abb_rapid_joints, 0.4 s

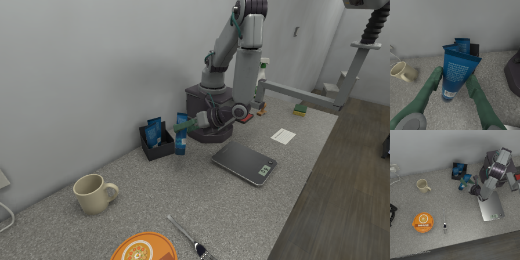R joints -50 49 128 -55 60 -151, 266 79 171, 25 -81 -53, -89 2 -45, 50. Camera 682 477 539, -64 -54 -54, -65 76 2
MoveAbsJ [-50.2,48.9,127.7,-55.3,59.7,-151.1], vmax, fine, tool0;
g_MoveTo 50.3;

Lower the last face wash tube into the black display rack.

MoveAbsJ [-47.2,51.8,132.2,-59.5,63.4,-160.4], vmax, fine, tool0;
g_MoveTo 40.4;
